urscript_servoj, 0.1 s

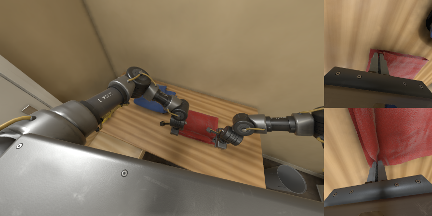R joints 75 39 -124 114 -49 -38 73, 406 -278 826, 20 -2 -98, 98 -9 20, 4. L joints 74 -7 -120 88 -62 -26 90, 430 -14 828, 20 -1 -98, 98 -9 20, 3. Torso joints 851. Base. Head 12 56. Camera 119 14 1535, 55 12 -83, 21 -98 0
servoj([1.3088, 0.6756, -2.1688, 1.9858, -0.8559, -0.6674, 1.2716]) # right
rq_move(246) # right
servoj([1.2995, -0.1140, -2.0902, 1.5407, -1.0799, -0.4539, 1.5750]) # left
rq_move(247) # left
set_torso([0.851])
set_base([0.000, 0.000, 0.0000])
set_head([0.2093, 0.9786])

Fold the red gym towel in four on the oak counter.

servoj([1.3123, 0.6778, -2.1676, 1.9832, -0.8578, -0.6599, 1.2693]) # right
rq_move(255) # right
servoj([1.2991, -0.1148, -2.0906, 1.5378, -1.0807, -0.4524, 1.5741]) # left
rq_move(241) # left
set_base([0.000, 0.000, -0.0006])
set_head([0.2109, 0.9757])
